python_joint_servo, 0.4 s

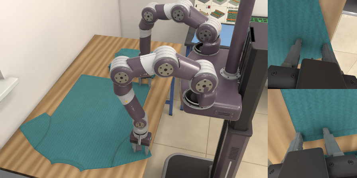R joints 11 62 29 87 -2 2 -99, 402 -258 16, 1 0 -100, 100 -1 1, 50. L joints 14 63 28 109 0 -20 -105, 296 247 15, 0 0 -100, -100 2 0, 50. Torso joints 826. Base. Camera 68 1013 1090, 24 -73 -65, -96 -27 -4
right.servo_j([0.199, 1.079, 0.499, 1.519, -0.037, 0.035, -1.724])
right.gripper.move(0.050)
left.servo_j([0.240, 1.099, 0.487, 1.901, 0.006, -0.350, -1.833])
left.gripper.move(0.050)
torso.move(0.826)
base.move(0.000, 0.000, 0.000)

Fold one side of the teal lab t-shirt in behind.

right.servo_j([0.200, 1.092, 0.499, 1.504, -0.045, 0.038, -1.717])
left.servo_j([0.239, 1.104, 0.487, 1.895, 0.005, -0.350, -1.830])
